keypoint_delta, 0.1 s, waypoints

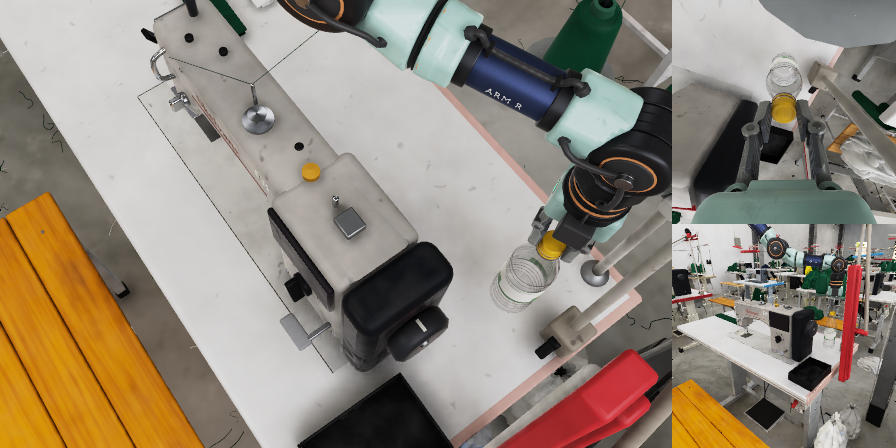R 260 723 280, 0 100 0, 85 0 -52, 30. Base. Camera 1705, 0 92 39, 100 0 0

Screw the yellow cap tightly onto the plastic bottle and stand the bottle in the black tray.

R498505501537500493463500507 B501499500
